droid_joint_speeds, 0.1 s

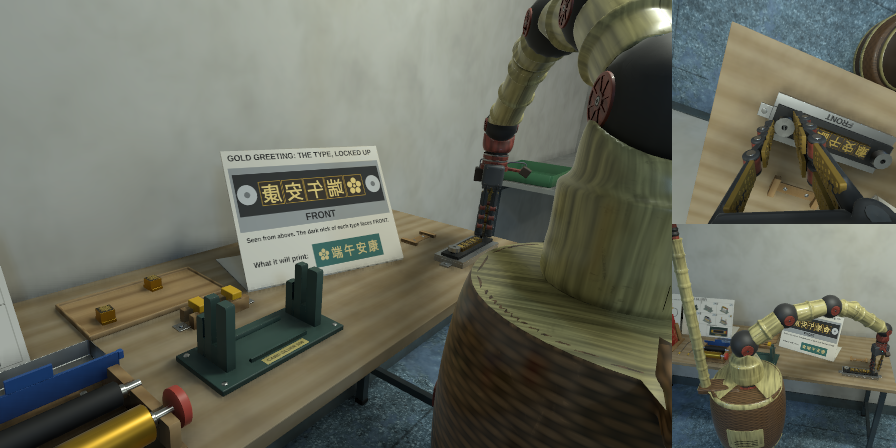R joints 71 61 16 48 0 55 -82, 294 -747 859, 0 0 -100, -20 98 0, 27. Torso joints 292. Base. Camera 95 528 1229, 44 -85 -30, -88 -48 6

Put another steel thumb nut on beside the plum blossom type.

[0.00, 0.00, 0.00, 0.00, -0.01, 0.01, 2.03, 0.89, 0.000, 0.000, 0.000, 0.00]
